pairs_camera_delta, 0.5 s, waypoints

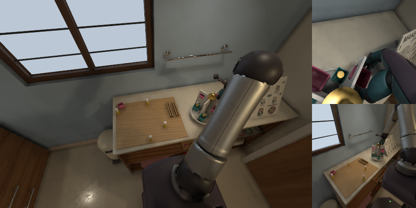R 426 -38 873, -21 60 77, 70 -45 55, 41, tips 15 20 124, 24 76 125, 6 76 125, -10 43 56, -22 42 51. Base. Head -11 52. Camera 852, 0 -61 -79

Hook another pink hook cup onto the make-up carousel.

position x=+0 y=+7 z=+9 rotation rx=-2.4 ry=-3.7 rz=+1.6 grip=-15 thumb thumb_x=+1 thumb_y=+11 thumb_z=-2 index index_x=+0 index_y=-5 index_z=-1 middle middle_x=+0 middle_y=-6 middle_z=-1 ring ring_x=+0 ring_y=+0 ring_z=+0 little little_x=+0 little_y=+0 little_z=+0 | base forward=+0 left=+0 turn_left=+0.0 | head pan=+0.2 tilt=+0.0
